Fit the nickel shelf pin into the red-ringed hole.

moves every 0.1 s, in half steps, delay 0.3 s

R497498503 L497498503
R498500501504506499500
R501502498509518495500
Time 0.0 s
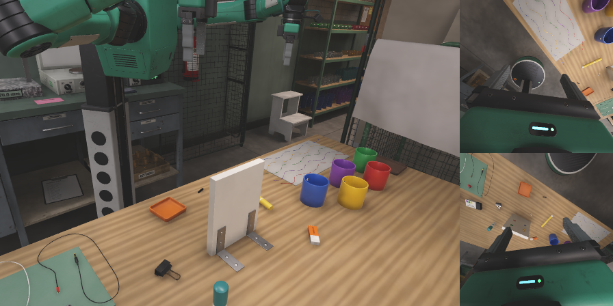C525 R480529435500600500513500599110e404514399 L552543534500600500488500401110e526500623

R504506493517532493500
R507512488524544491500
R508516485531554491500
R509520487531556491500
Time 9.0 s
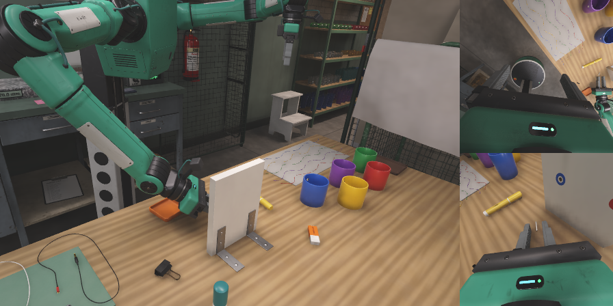C525 R506625415584553508509500400024e403523399 L552543534500600500488500401110e526500623

R501504504
R501504504
R501504504
R499498502
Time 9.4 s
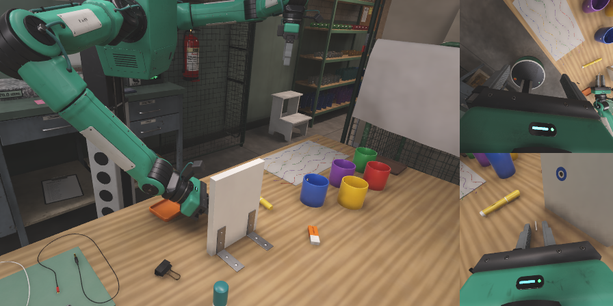C525 R507627415584553507508500400024e404524399 L552543534500600500488500401110e526500623

hold
hold
hold
hold
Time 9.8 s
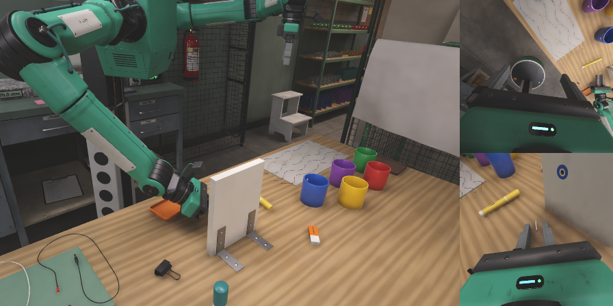C525 R507627416585553507508500400024e404525399 L552543534500600500488500401110e526500623

hold
R499498502500500500476
hold
hold
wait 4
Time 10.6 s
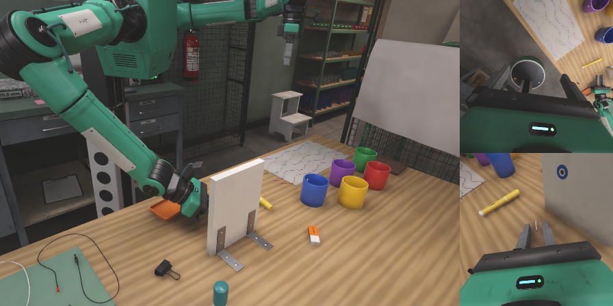C525 R507627416584553507508500400024e404524399 L552543534500600500488500401110e526500623

hold
R499490502500504500500
R496482501500508500500
R493474498499520498500
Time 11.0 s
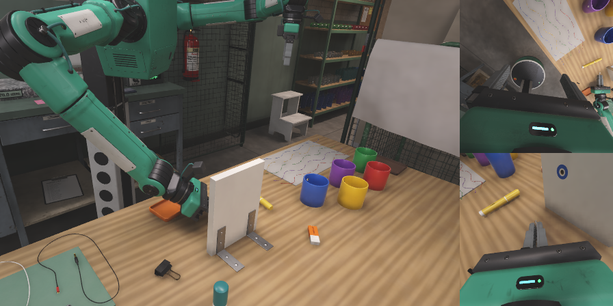C525 R507627416584553507508500400004e404524399 L552543534500600500488500401110e526500623

R488468493499530498500
R482466489498534501500
R478466483498534501500
R477466478500536500500
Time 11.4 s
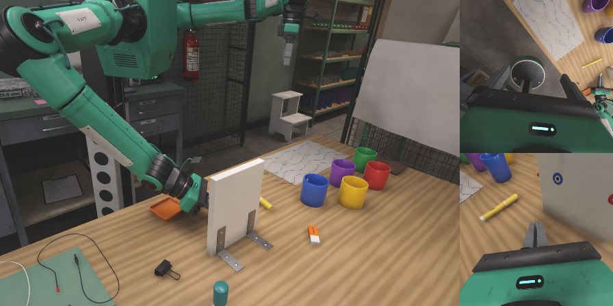C525 R506624415585553499498501400004e403523399 L552543534500600500488500401110e526500623

R474466476499536498500
R474464474498534499500
R475466472498534499500
R477468471500536500500
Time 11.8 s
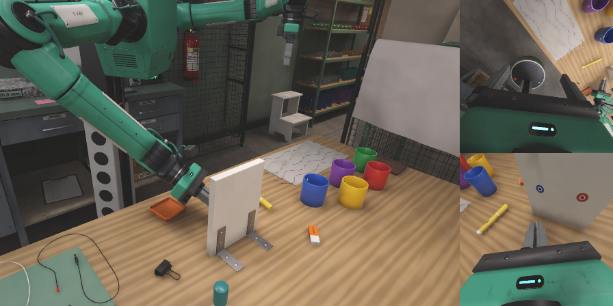C525 R501616410581552475470500404004e399518399 L552543534500600500488500401110e526500623

R479470471500536500500
R481472472498534499500
R486476475498534499500
R492482479500532500500
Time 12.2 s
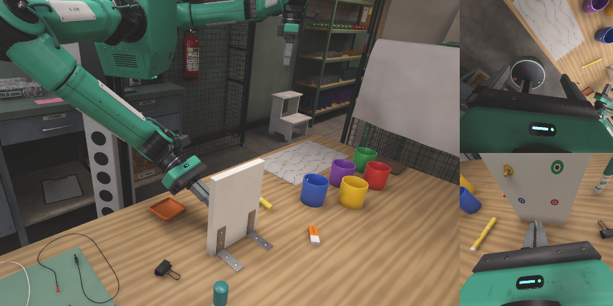C525 R497610405574552458450500413004e398516399 L552543534500600500488500401110e526500623

R495486483500526500500
R497488484498516501500
R502490485498508499500
R504494491
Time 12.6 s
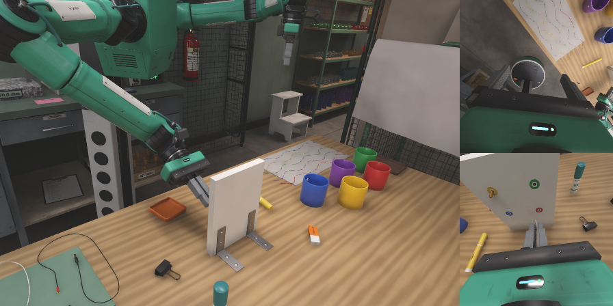C525 R495606399561552440430500429004e399517399 L552543534500600500488500401110e526500623

R501496498
hold
hold
hold
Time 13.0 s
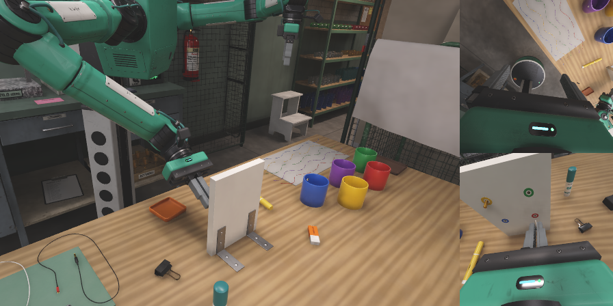C525 R495605397559551438427500431004e399517399 L552543534500600500488500401110e526500623

R498498501
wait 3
R501498502
R502498499
R505498496502500499500
R505498494
R505498494
R505498496
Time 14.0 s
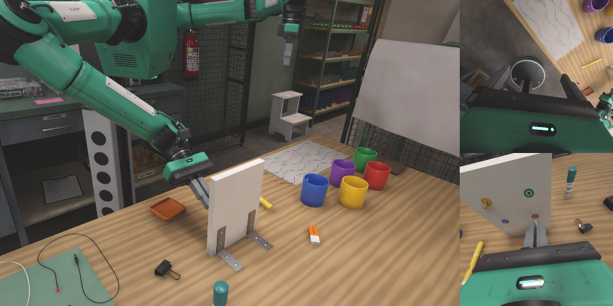C525 R496605396559551438427500431004e399517399 L552543534500600500488500401110e526500623

R505498496
R505496496
R505496494
R505496494
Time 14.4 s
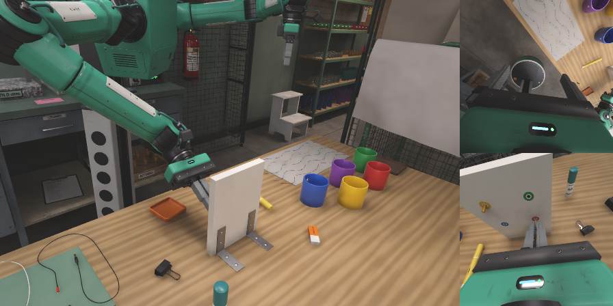C525 R498606395559551438428501431004e400517399 L552543534500600500488500401110e526500623

R505496494
hold
R502498499
hold
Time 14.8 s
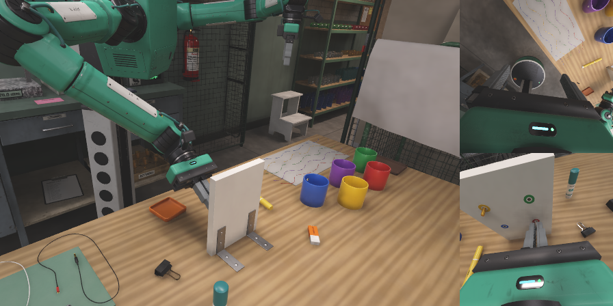C525 R499605393559552438428501431004e400518399 L552543534500600500488500401110e526500623

hold
R501498498
R505498494
R507498494
R506498492
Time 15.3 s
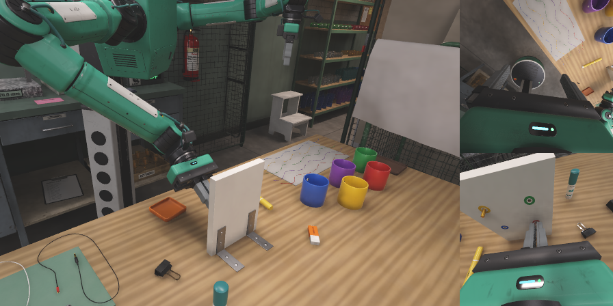C525 R499605393559552438427501431004e400518399 L552543534500600500488500401110e526500623

R508498491
R507496494
R505496494
hold
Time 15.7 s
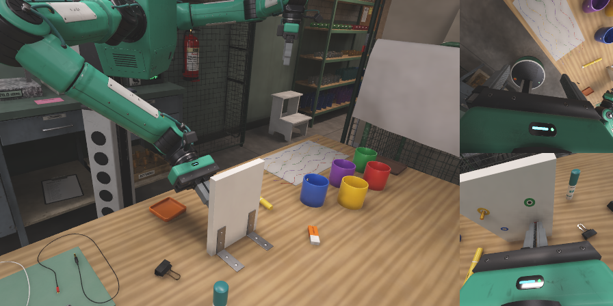C525 R500606392559552438428501431004e400518399 L552543534500600500488500401110e526500623

hold
R499496498
R499496502
R497496503
hold
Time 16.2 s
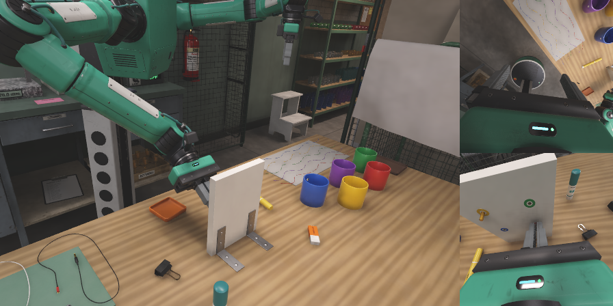C525 R500606392559552438428501431004e400518399 L552543534500600500488500401110e526500623

hold
hold
hold
R499496502500500500520
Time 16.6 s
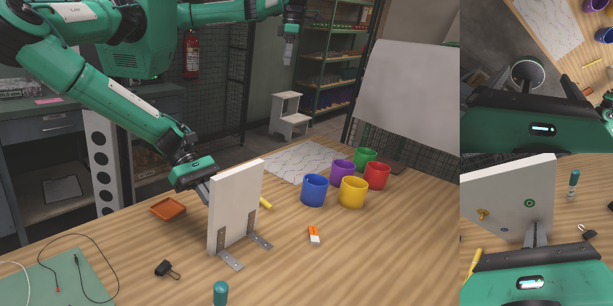C525 R500606392559552438428501431004e400518399 L552543534500600500488500401110e526500623

hold
hold
R497498503
hold
R490498509
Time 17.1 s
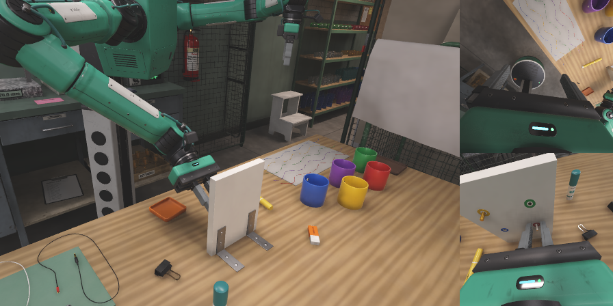C525 R500605392559552438428501431024e400518399 L552543534500600500488500401110e526500623

R481494520
R468488534
R460480543
R460472543
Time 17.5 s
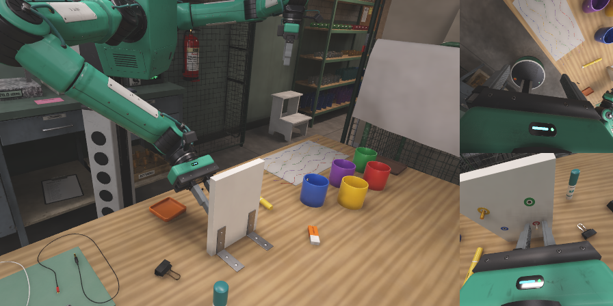C525 R499606393559552438428501431024e400518399 L552543534500600500488500401110e526500623

R466468535
R475472528
R482478518
R491488511
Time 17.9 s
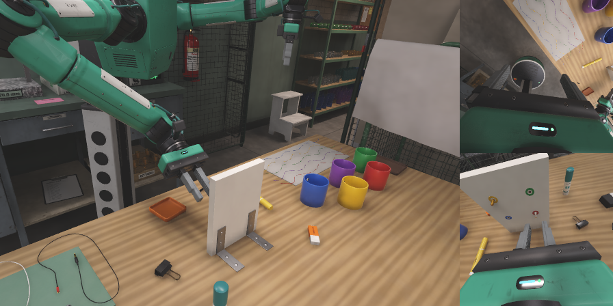C525 R491601401559552438428501431024e397514399 L552543534500600500488500401110e526500623

hold
R499496502
hold
hold
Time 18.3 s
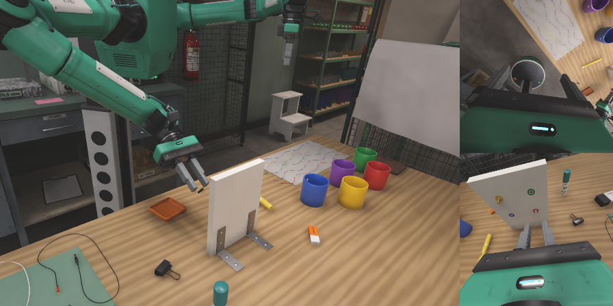C525 R489598404559552438428501431024e394511400 L552543534500600500488500401110e526500623

R499498502
hold
hold
hold
hold
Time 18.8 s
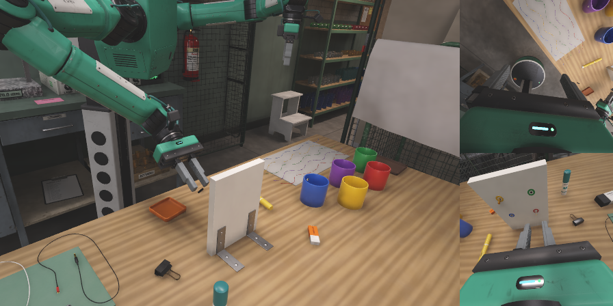C525 R489598404559552438428501431024e394511400 L552543534500600500488500401110e526500623

hold
hold
hold
hold
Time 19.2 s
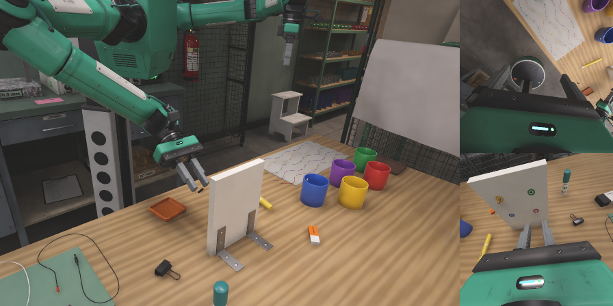C525 R489598404559552438428501431024e394511400 L552543534500600500488500401110e526500623

done
